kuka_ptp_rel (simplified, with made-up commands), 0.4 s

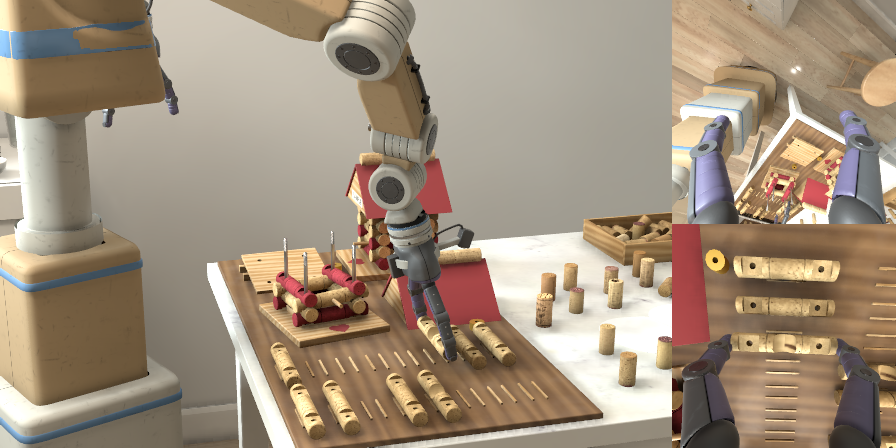R joints 63 44 -116 77 -34 -21 -126, 389 -404 46, 22 -10 -97, -40 -92 0, 113, tips 0 -65 147, 0 65 147. L joints 107 46 -123 128 -66 -3 -3, 299 301 270, 0 0 -100, 98 17 0, 126, tips 0 75 146, 0 -74 147. Torso joints 645. Base. Camera -611 -1517 658, 57 77 -29, 80 -60 -1

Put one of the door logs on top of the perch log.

R: PTP_REL {A1 6.42, A2 3.24, A3 5.52, A4 13.31, A5 -15.91, A6 -6.35, A7 19.07}
R: GRIP(98.0)
L: PTP_REL {A1 -0.01, A2 -0.02, A3 0.00, A4 -0.08, A5 0.01, A6 0.03, A7 -0.05}
